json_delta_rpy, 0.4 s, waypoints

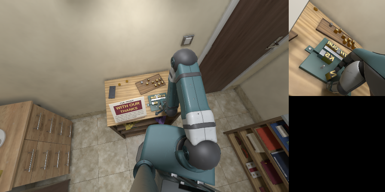R 382 139 37, -3 2 -100, 95 31 -2, 19, tips 15 23 124, 15 70 125, 6 43 73. Base. Head 14 63. Camera 1 188 950, 44 11 -89, 24 -97 0

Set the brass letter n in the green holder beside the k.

{"arm": {"position": {"x": -0.7, "y": 1.1, "z": -3.1}, "rotation": {"roll": -17.9, "pitch": -6.0, "yaw": 28.4}, "thumb": {"thumb_x": -0.2, "thumb_y": -0.3, "thumb_z": -0.1}, "index": {"index_x": -0.1, "index_y": 0.3, "index_z": 0.0}, "middle": {"middle_x": -0.1, "middle_y": 0.1, "middle_z": 0.3}}, "base": {"forward": 0.1, "left": 0.0, "turn_left": 0.0}, "head": {"pan": -0.1, "tilt": -0.1}}
